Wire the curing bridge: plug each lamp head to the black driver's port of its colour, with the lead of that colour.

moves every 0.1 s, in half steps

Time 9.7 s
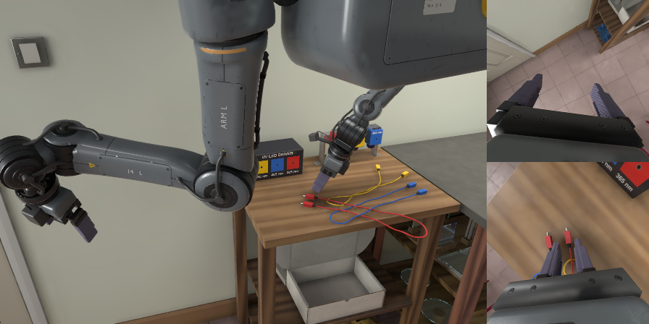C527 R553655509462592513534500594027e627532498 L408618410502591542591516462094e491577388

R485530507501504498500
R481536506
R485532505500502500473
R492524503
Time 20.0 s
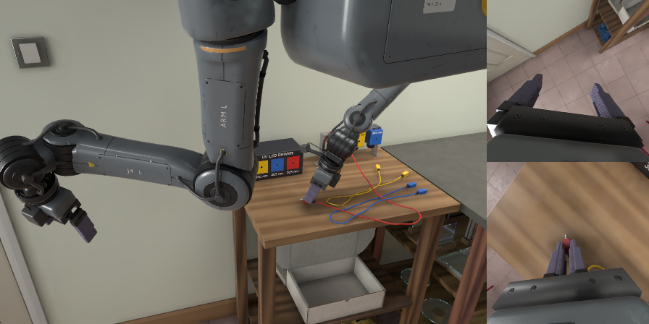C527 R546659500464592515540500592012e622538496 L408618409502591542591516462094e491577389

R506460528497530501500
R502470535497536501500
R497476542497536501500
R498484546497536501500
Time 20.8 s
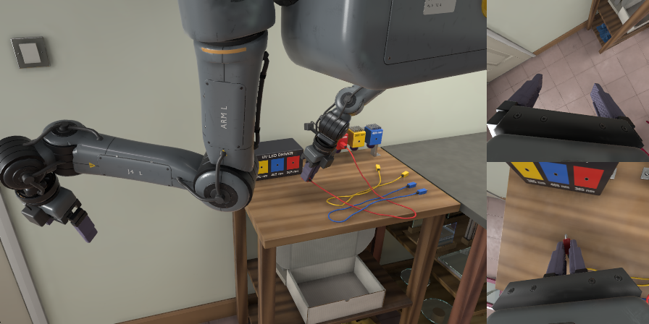C527 R546650519474592529581505558012e623537496 L408618409502591542591516462094e491577388

R492502548499536502500
R495504543499534502500
R495504537499530502500
R496502528500522500500
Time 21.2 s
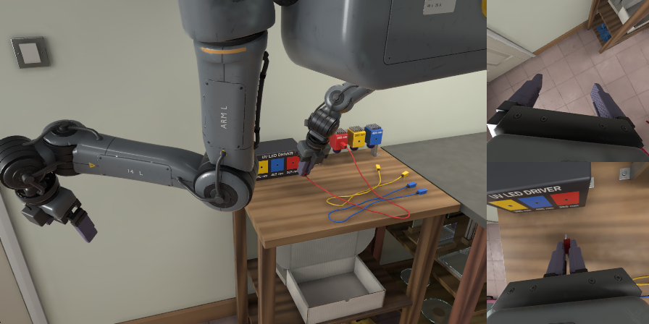C527 R544651528481592534593506536012e618540496 L408618410502591542591516462094e491577388

R496502522500514500500
R498502516502510501500
R498502510500506500500
R497502507
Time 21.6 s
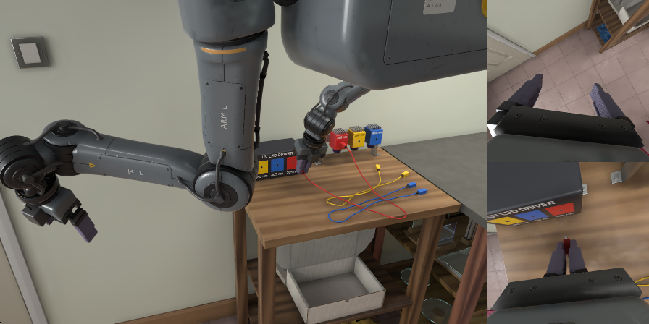C527 R544651532484592536596506528012e616541496 L408618410502591542591516462094e491577388

R497500507500502500500
hold
hold
hold
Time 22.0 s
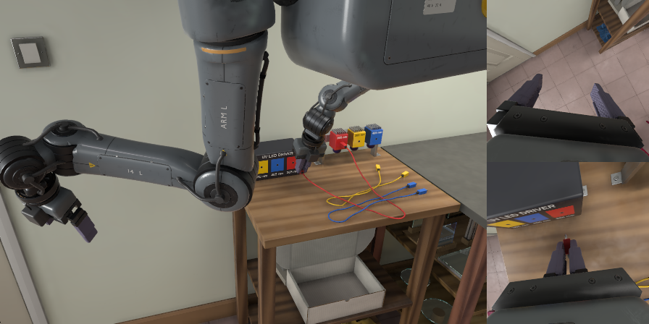C527 R543651533484592536596506527012e615541496 L408618410502591542591516462094e491577388

R497500514
R493500525
R489500528
R491500524
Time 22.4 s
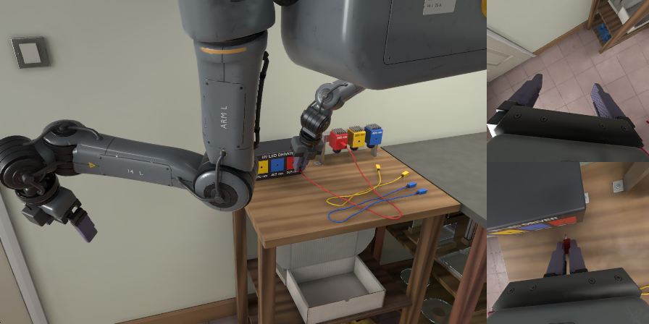C527 R542652537484592536596506527012e612541496 L408618410502591542591516462094e491577388

R495500519
R496498516
R496498516502500501500
R496496518504500501500
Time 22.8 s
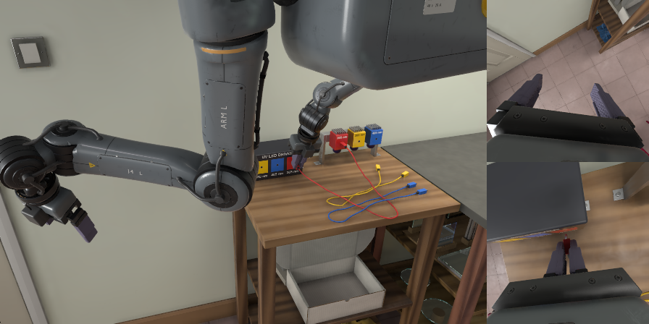C527 R541651541484592536596506527012e610541496 L408618410502591542591516462094e491577388

R495494524504502501500
R495494526504502501500
R496492522506502502500
hold
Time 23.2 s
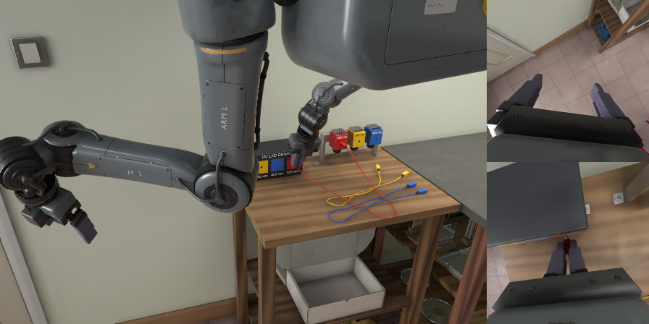C527 R541651543484592537596506527012e609541496 L408618409502591542591516462094e491577388

R497490520
hold
R496490522
R492488531507502503500
R491488540
R494490528506502502500
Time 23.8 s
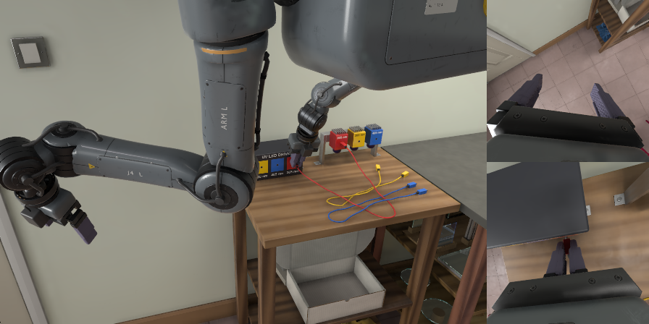C527 R540652544484592536596507527012e608541496 L408618408502591542591516462094e491577388

R499494508502502501500
R501498498500500500500
R504502491
R504502491500500500500
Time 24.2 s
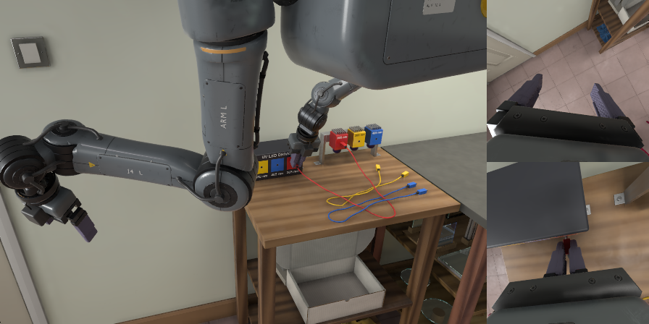C527 R540652543483592536596507527012e609541496 L408618410502591542591516462094e491577389

R503502493498500499500
hold
hold
hold
hold
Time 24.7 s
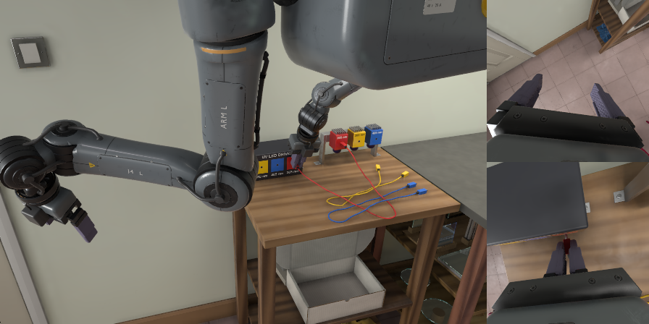C527 R541652542484592535596507527012e609541496 L408618410502591542591516462094e491577389

R499500497
R498498499
R498496506502502501500
R496494516504502501500
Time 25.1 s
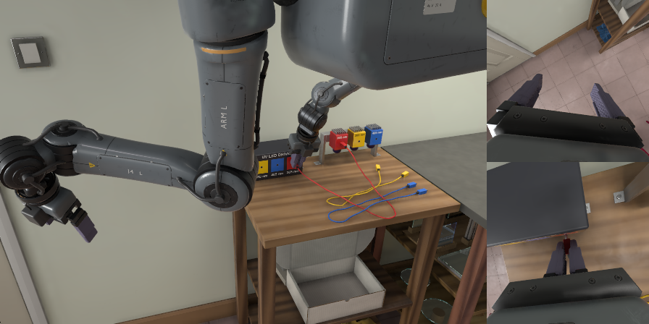C527 R540652543484592536596507526012e609541496 L408618409502591542591516462094e491577388

R495494526506502502500
R492490533
R492488533506502502500
hold
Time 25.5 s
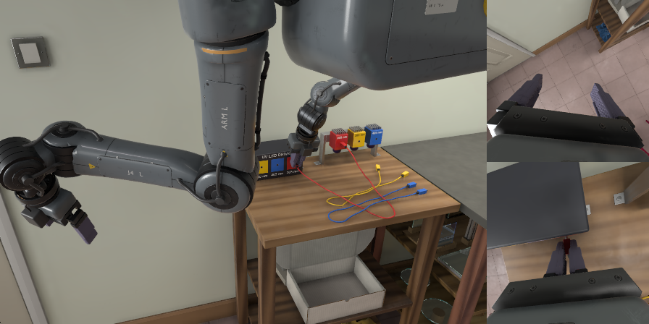C527 R540652544484592536596507526012e607541496 L408618409502591542591516462094e491577388

hold
R491484541511502504500
R488480553513504505500
R485476563515504506500
R487474563515504506500
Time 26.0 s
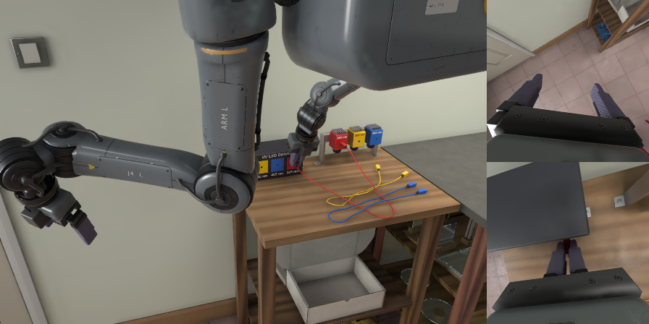C527 R540652545484592536596506527012e607541496 L408618408502591542591515462094e491577388

R485472567
R486472565
R489480547511504504500
R494490528506502502500e497496503
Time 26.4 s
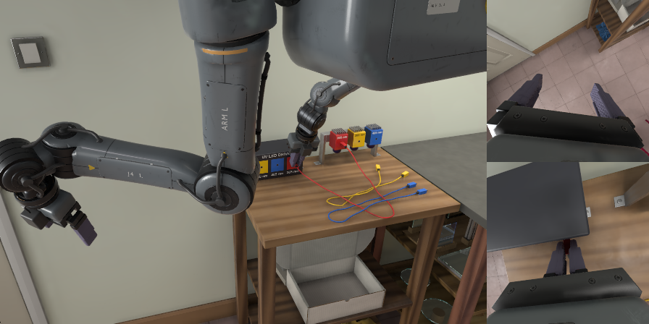C527 R540652545484592536596507527012e607541496 L408618408502591542591515462094e491577388

R496496509502500501500
R500502496498500499500
R501504492
hold
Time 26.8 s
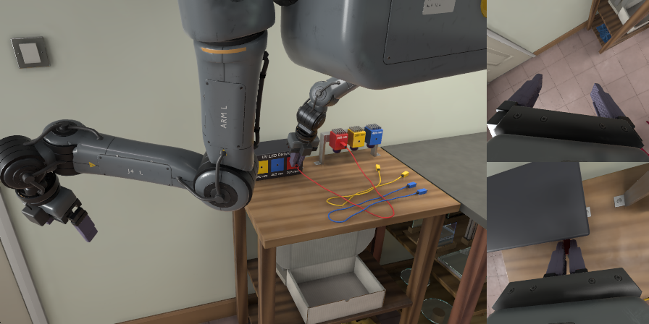C527 R540652545484592536596506526012e607541497 L408618410502591542591516462094e491577389

hold
R500504496498498499515
R499502497
hold
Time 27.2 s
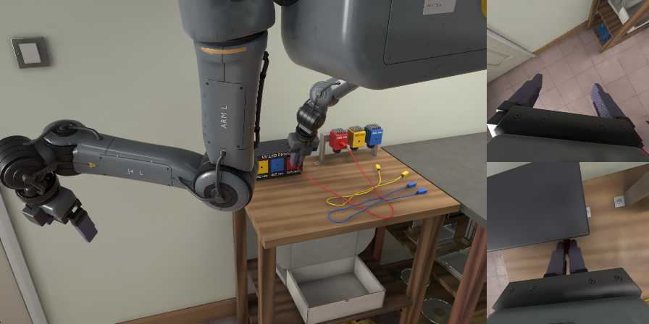C527 R540652545484592536596506527012e607541497 L408618410502591542591516462094e491577389

R499502497
hold
hold
hold
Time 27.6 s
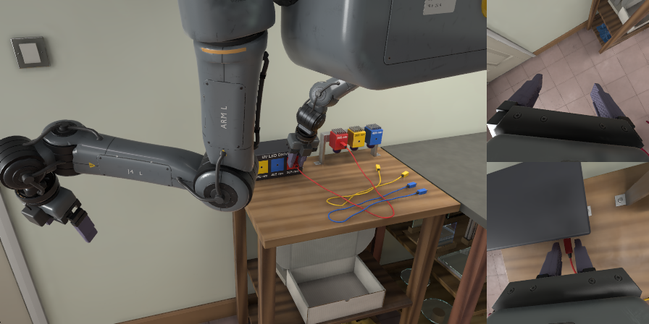C527 R540652544484592535596506527027e606541497 L408618410502591542591516462094e491577388

hold
R512480492500502500500
R530458483502504501500
R557446485503508499500
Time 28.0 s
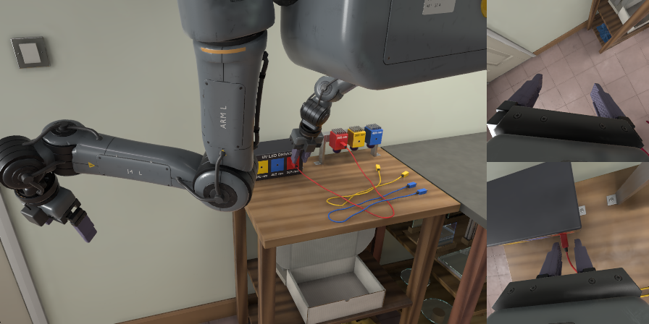C527 R544646542485592537597506525027e612538498 L408618410502591542591516462094e491577388

R575444488503510499500
R588444495504512500500
R597450503504516500500
R604458507503516497500
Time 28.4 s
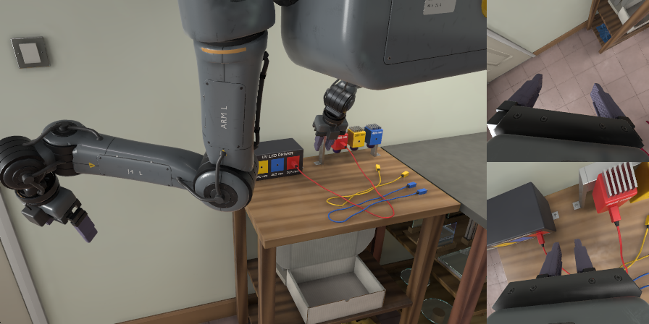C527 R564634541489591541599505515027e632530497 L408618410502591542591516462094e491577389

R605466510503514497500
R606474512504514500500
R610484516504516500500
R609496518505516498500
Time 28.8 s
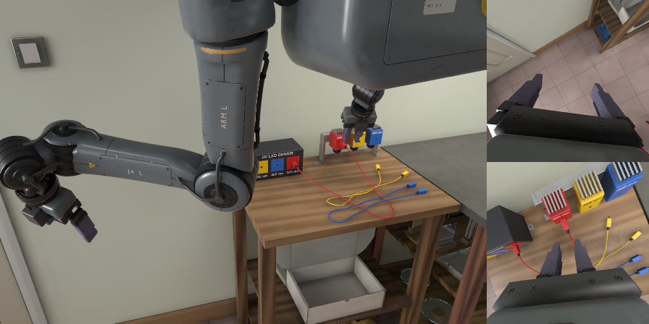C527 R588629545495589545600503503027e649523492 L408618410502591542591516462094e491577389

R606508521505514498500e543476478
R603528522503514497500
R595546525503516497500
R579568523505516498500
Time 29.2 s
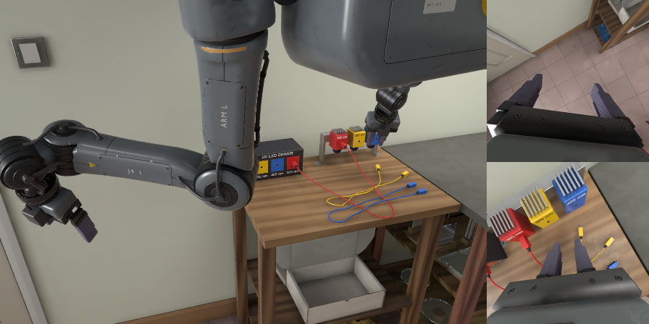C527 R610637550503588547600501492027e655521488 L408618410502591542591516462094e491576389

R559580520505514498500
R536574513503510497500
R515558510503508499500
R505540508503506499500
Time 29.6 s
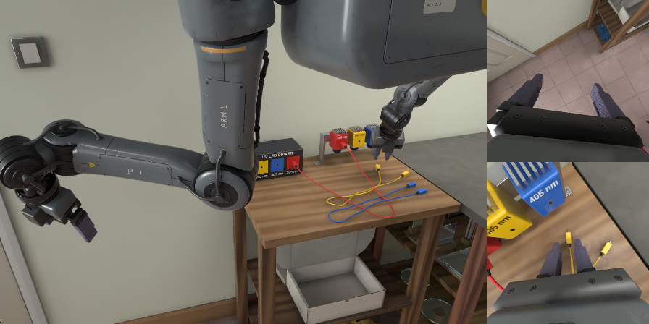C527 R617651553507587549599500484027e649529488 L408618410502591542591516462094e491576389

R503528503
R501516503500502500500
R499510502
hold
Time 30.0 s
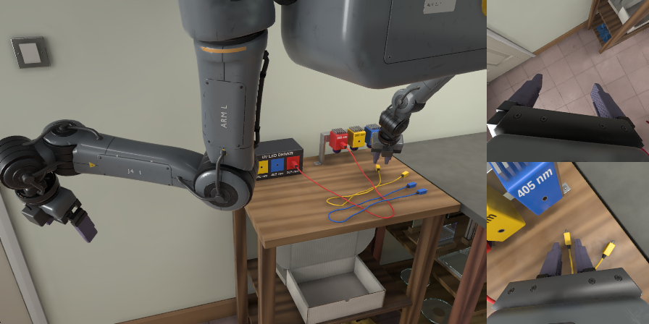C527 R617655553508587549599500483027e646533488 L408618410502591542591516462094e491576389

R500502500
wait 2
R500516506
R501530515
R500534517
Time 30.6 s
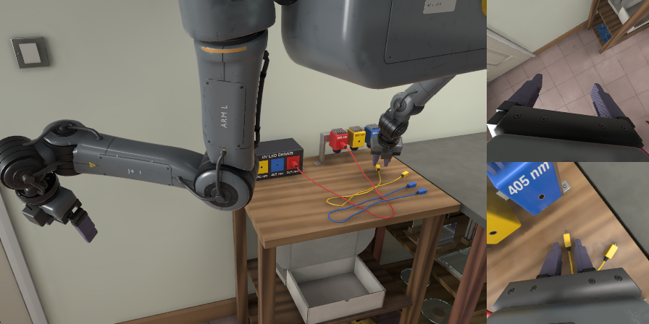C527 R617658555508587549599500483027e643536488 L408618410502591542591516462094e491576389

R503528516501500498473
R504520512
R501514509
hold
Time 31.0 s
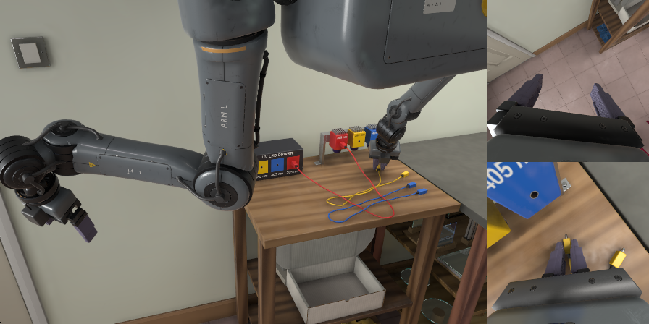C527 R617663558509587549599499483013e638540488 L408618410502591542591516462094e491576389

hold
hold
R498480499
R497452497501500503500
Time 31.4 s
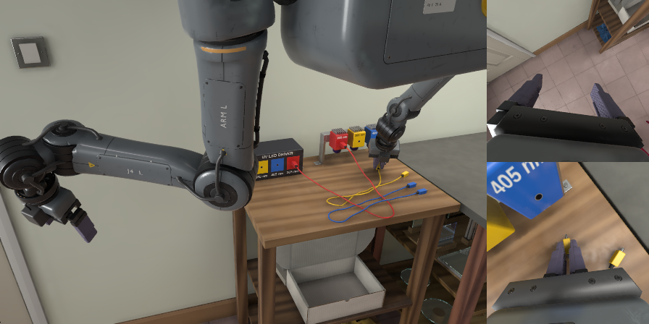C527 R617660557509587549599500483012e639539488 L408618409502591542591516462094e491576389

R493426495501496503500
R483414489499492502500e554434505
R467410481499490502500
R452414475500490504500
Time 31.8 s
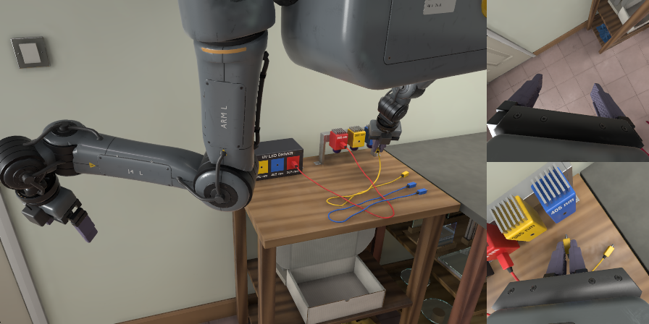C527 R612641555504586550599502489012e651526489 L408618410502591542591516462094e491577389

R439424470500490504500
R425438467499488502500
R412454467499488502500
R407470463499490504500
